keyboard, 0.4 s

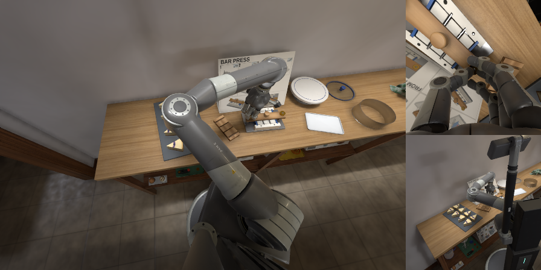R 261 661 486, 0 100 -1, -66 0 -75, 6, tips 0 -12 176, 30 -4 173, 0 18 179, -30 -4 173. Base. Camera 754, 0 88 47, 100 0 0

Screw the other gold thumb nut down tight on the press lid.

> z12 thumb 0 -33 11 index 0 23 5 middle 0 17 4 ring 0 24 5
